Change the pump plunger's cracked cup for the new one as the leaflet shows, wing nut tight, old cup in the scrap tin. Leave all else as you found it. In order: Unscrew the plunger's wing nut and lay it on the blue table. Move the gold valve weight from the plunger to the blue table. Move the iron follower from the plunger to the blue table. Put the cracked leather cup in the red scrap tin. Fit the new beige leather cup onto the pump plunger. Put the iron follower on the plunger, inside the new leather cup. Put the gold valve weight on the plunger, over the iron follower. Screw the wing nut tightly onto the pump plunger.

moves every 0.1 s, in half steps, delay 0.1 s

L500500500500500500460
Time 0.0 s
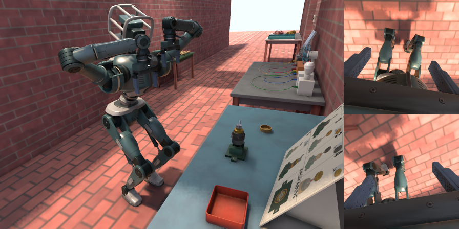C525 R466579496499600500437500422110e396535474 L497563559500600500437500422110e536521622

R507500504 L509506502500496500500
R518500510500498500500 L519514506500492500500
R535500521500496500500 L539526511500484500500
R551500530500494500500 L557538517500474500500
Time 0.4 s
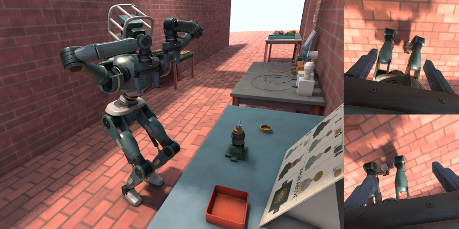C525 R469579497499600500438500422110e397534474 L500565560501600500441500419083e537522624

R566500538500494500500 L572548522500468500500
R571500543500494500500e578470522 L578552525500464500500e522534553
R571498543500492500500e575474525 L579552523500464500500e520534553
R567498539500492500500e569482525 L578552525500464500500e518538549
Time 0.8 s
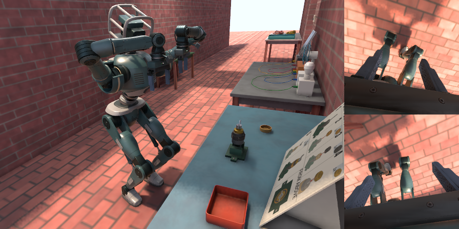C525 R483578505499600500442499419110e412529477 L516575565500600500463500407070e543529633

R553500531501494499500 L579554523500464500500e516538547
R535500521 L579554523499464499500
R520500510 L579552523499464499500
L579552523500464500500
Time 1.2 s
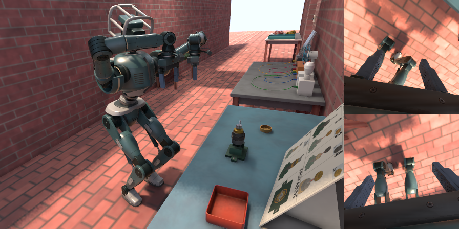C525 R493578511499600500445500417110e425526482 L534588571500600500490500400070e547538644

R501500501 L578552522500464500500
L573548520500466500500
R500500500500498500500 L559538518501474499500
L540528512501482499500e501508511
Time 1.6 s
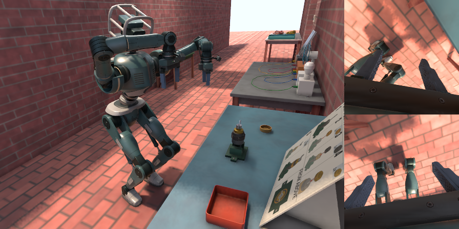C525 R494578512499600500445500417110e426526482 L550599576500600500517500401070e548546651

R499500499 L523514505499490499500
L509504502499496499500
hold
hold
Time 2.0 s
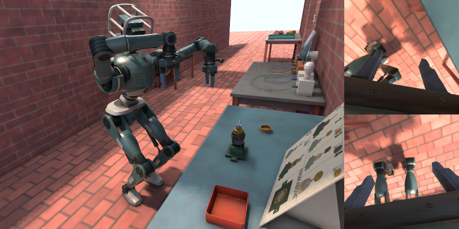C525 R494578512499600500445500416110e426526482 L555602577500600500523500403070e549548652

hold
B503499500
B509496502
B518491504
B527487505
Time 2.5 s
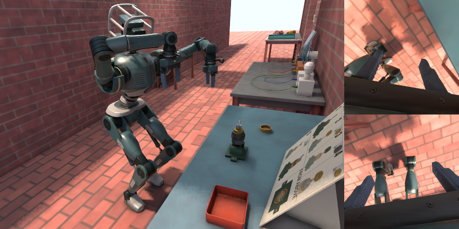C525 R495578511499600500446500416110e427526480 L555601576501600500523500403070e549548651

B535484506
B543481508
B549478509
B554475510
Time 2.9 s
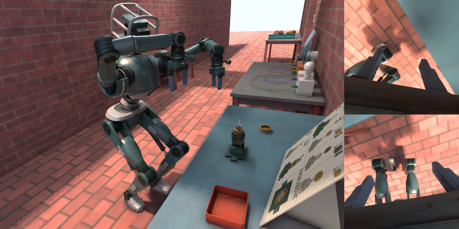C525 R505578495499600500447500415110e436526466 L565601561501600500525500403070e555548639

B557473511
B559473511
B560473511
B560473511
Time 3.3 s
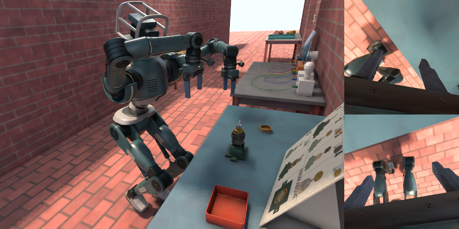C525 R521578471499600500450500413110e453526441 L578602540501600500529500404070e566548618

B559473511
B556474511
B551477510
B545479508
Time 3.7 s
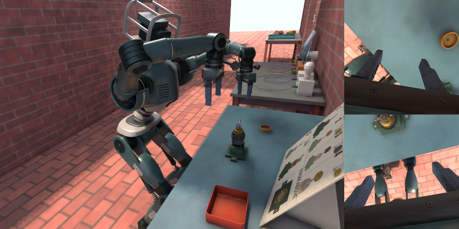C525 R538578449499600500453500412110e471526416 L593602520501600500532500405070e578548597

B538482507
B531486506
B523490504
B514493503
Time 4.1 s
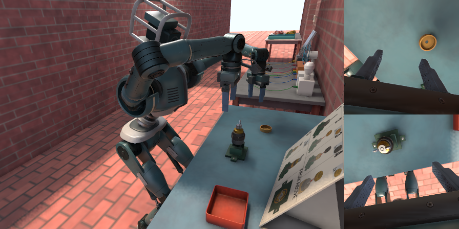C525 R549578435499600500455500411110e484526400 L602602507501600500534500406070e587548583

hold
hold
hold
hold
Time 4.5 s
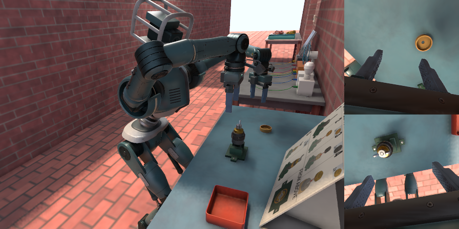C525 R551578434499600500455500410110e487526396 L603602506501600500534500406070e589548580

hold
hold
hold
R506508505500500500462
R513520512
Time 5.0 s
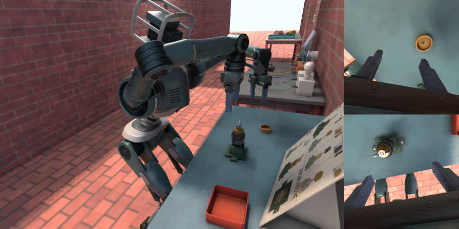C525 R551578434499600500455500410110e487526396 L603602506501600500534500406070e589548580

R522534520
R530544530
R533548532
R531546531
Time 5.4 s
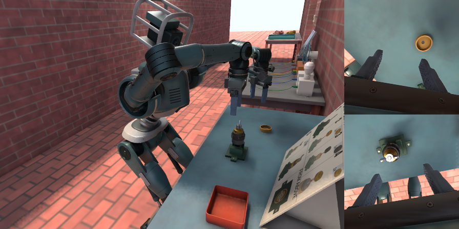C525 R556586439499600500456500410075e493528398 L604602506501600500534500406070e589548580

R524536524
R516522515
R507510507e507498507
hold
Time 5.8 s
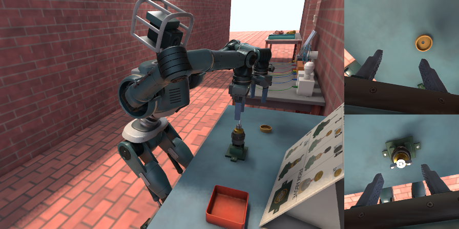C525 R561593444499600500455500410072e500531401 L604602506501600500534500406070e589548580

hold
R500500500
R500502500500500500490
R500514500
R500528500
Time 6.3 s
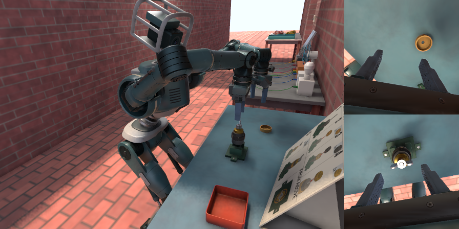C525 R561594444499600500455500410068e500530402 L604602506501600500534500406070e589547580

R501540499
R500544497
R500540500
R500532500
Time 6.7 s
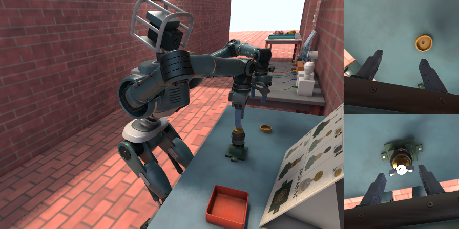C525 R561602443499600500456500410062e502533400 L604602506501600500534500406070e589547580

R500518500
hold
hold
R500500500
R500500500500500500460
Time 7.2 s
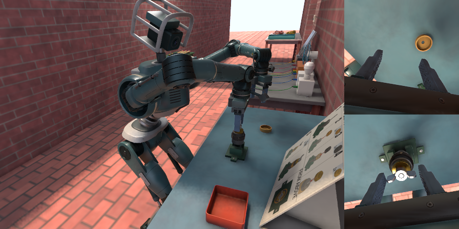C525 R561606443499600500455500410062e503535400 L604602506501600500534500406070e589547580

R500500500500500500460
R500500500500500500460
R500500500500500500460
R500500500500494500490
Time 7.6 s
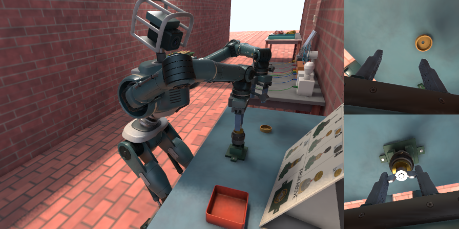C525 R561606444499600500455500410050e503535400 L604602506501600500534500406070e589547580

R500500500500466500490e500502500
R500500500500438500490
R500500500500424500500
R500500500500428500500
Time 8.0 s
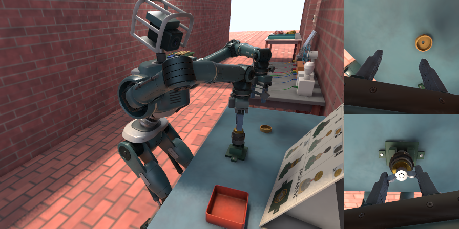C525 R561606443499600500486500401050e503536399 L604602506501600500534500406070e589548580

R500500500500456500500
R499500501500484500500
hold
hold
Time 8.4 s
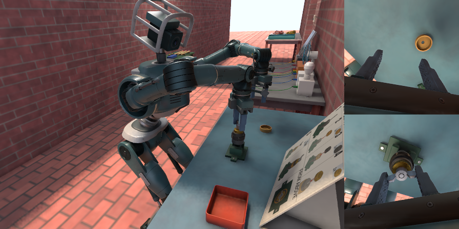C525 R561606443499600500514500401050e504539398 L604602506501600500534500406070e589548580

R499500501500500500512
hold
R500500500
Re499494501
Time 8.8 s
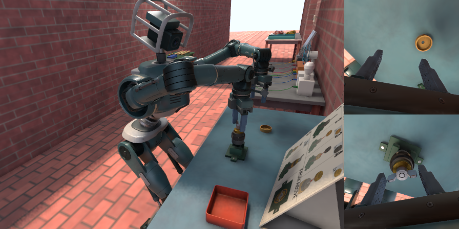C525 R561606444499600500514500401062e504539398 L604602506501600500534500406070e589548580

R508496500
R523488502
R528486499
R524490489
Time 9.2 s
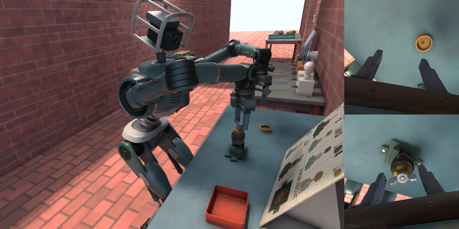C525 R564604444499600500514500401062e505539399 L604602506501600500534500406070e589548580

R510494482
R498498485
R478500488500502500500
R453500492500504500500
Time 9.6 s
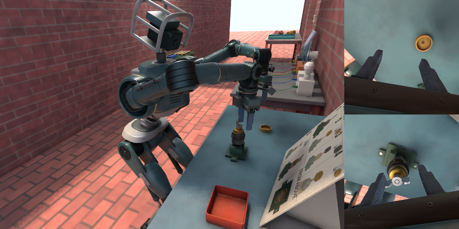C525 R565603440499600500514500401062e505539399 L604602506501600500534500406070e589548580

R444498484500504500500e453488474
R453498465500504500500
R481500453500506500500
R510500450
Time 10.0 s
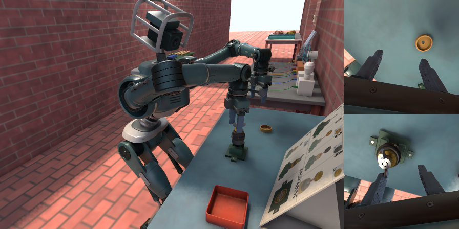C525 R555603435499600500510500401062e496538393 L603602506501600500534500406070e589548580

R536500460499504501500
R556500480500506500500
R557500509500506500500
R548500533499506499500e546492536
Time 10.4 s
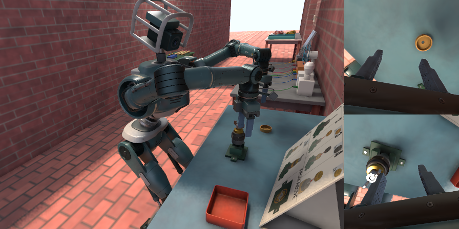C525 R564603429499600501507501400062e497540393 L603602506501600500534500406070e589548580

R524500548499506499500
R493500553500506500500
R465500541
R444498523501504499500
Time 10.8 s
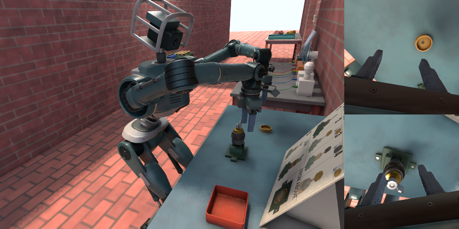C525 R566603438498600500503500400061e505539399 L604602506501600500534500406070e589548580

R439498499501506499500
R445498474500506500500
R470500456500504503500
R499500448500504503500e477504484
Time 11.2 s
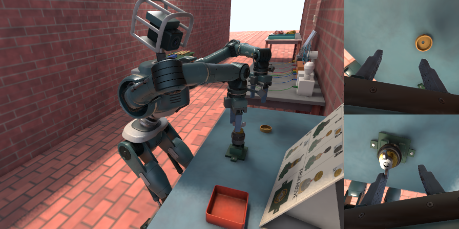C525 R555603437500600500499500400062e496537394 L603602506501600500534500406070e589548580

R526500453499506501500e500504497
R551500471e525506512
R559500497500504500500e541504523
R553500521500506500500
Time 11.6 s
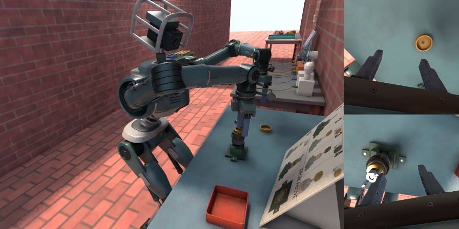C525 R560603429499600500496500400062e496539393 L603602506501600500534500406070e589548580

R532500542499506499500
R503500554499506499500
R475500548501506499500
R451498534501504499500
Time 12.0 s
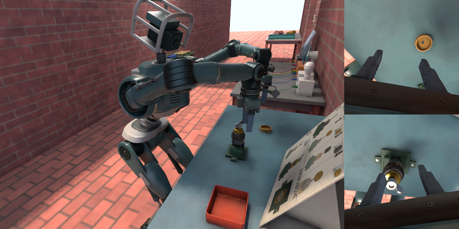C525 R566603438499600500491500400061e504538399 L604602506501600500534500406070e589548580

R438498509500504500500
R441500482501506501500e452490473
R460500461501506501500
R488500448500504500500
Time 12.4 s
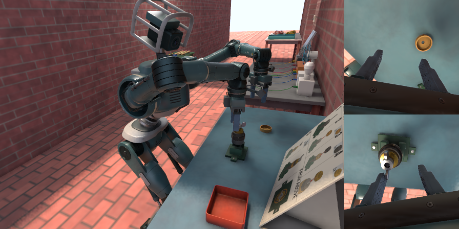C525 R555602439499600500487500401062e496536395 L604602506501600500534500406070e589548580

R517500451499504501500
R545500462499506501500
R556500486
R556500513500504500500
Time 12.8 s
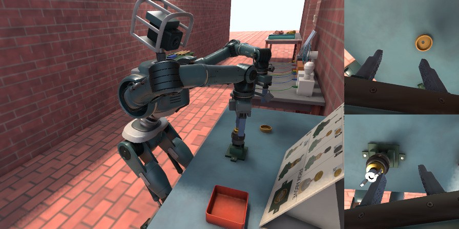C525 R559602429499600500483500401062e494538392 L603602506501600500534500406070e589547580

R541500535501506499500
R515500552499506499500e528488528
R486498552499506499500e506480517
R457498542501506499500e484482499
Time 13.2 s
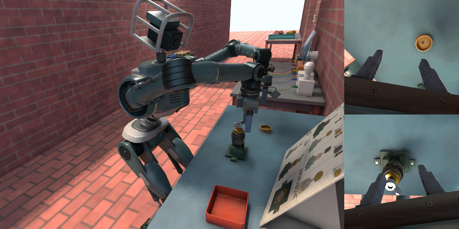C525 R566603435499600500480500402061e503538398 L604602505501600500534500406070e589548580

R442498520e465486485
R437500495501504501500
R452500470501506501500
R479500451500506500500
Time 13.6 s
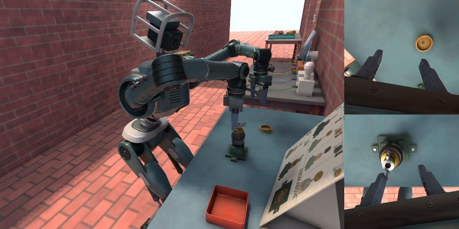C525 R554602439499600500476500403062e496535396 L604602506501600500534500406070e589548580

R509500449499504501500
R536500457499504501500
R553500478500506500500
R557500503500506500500e544500526
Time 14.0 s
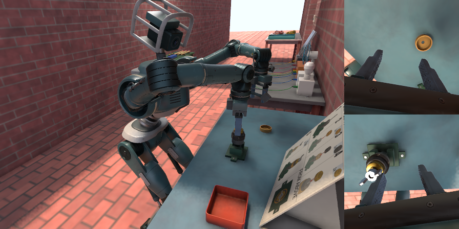C525 R557602429499600500472500404062e493537392 L604602506501600500534500406070e589548580

R544500529500504500500e544494532
R522500547500504500500
R494498551499506499500
R465498544499506499500
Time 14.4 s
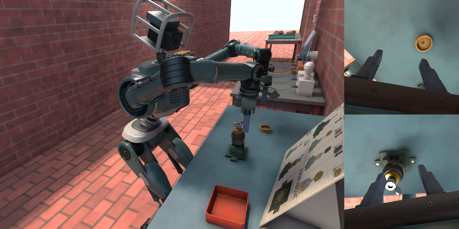C525 R565602436499600500468500405062e501537398 L604602506501600500534500406070e589548580

R448500528500504500500
R441500503500504500500
R449498478500506500500e452492475
R470498459501506501500e456500474
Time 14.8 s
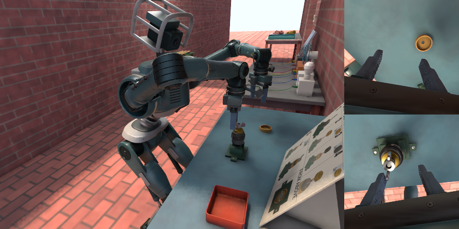C525 R555602441499600500465499406062e497534396 L604602506501600500534500406070e589548580

R499500450501504501500e475508480
R527502452500504500500e500512492
R548500468500504500500e522510506
R556500492500504500500
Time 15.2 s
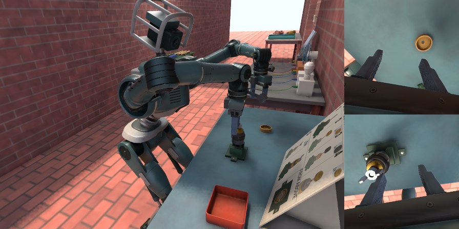C525 R555602430499600500461500408062e491535392 L603602506501600500534500406070e589547580

R548500519500506500500
R528500541500506500500
R508500542499504499500
R494500530499504499500
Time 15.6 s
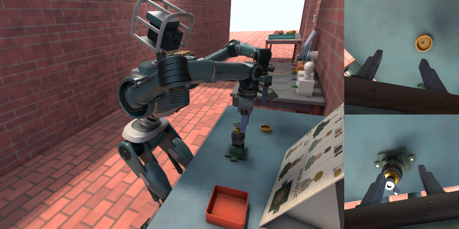C525 R564602434499600501458500409062e500536397 L604602506501600500534500406070e589548580

R490498518500504500500
R492498509
R500500506
R508500510
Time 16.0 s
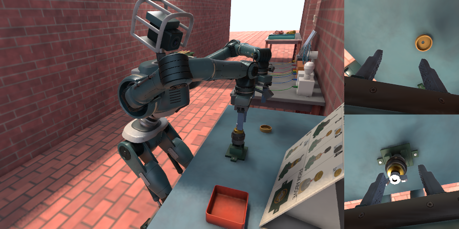C525 R562602438499600500456500410062e501535398 L604602506501600500534500406070e589548580

R511502515
R506504517
R498508517
R485514516e497494503
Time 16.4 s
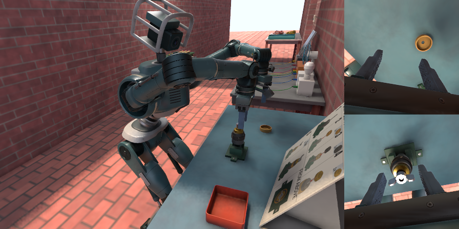C525 R564602442499600500456500410062e503535400 L604602506501600500534500406070e589548580

R482514511
hold
hold
R500500500
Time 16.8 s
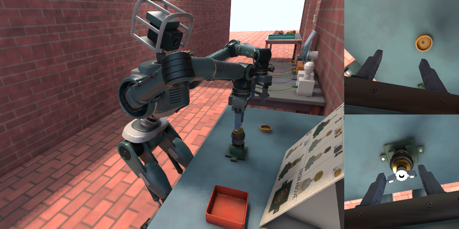C525 R561604444499600500456500410062e503534400 L604602506501600500534500406070e589548580

hold
R500500500500500500460
R500500500500500500460
R500500500500500500460
R500500500500500500490
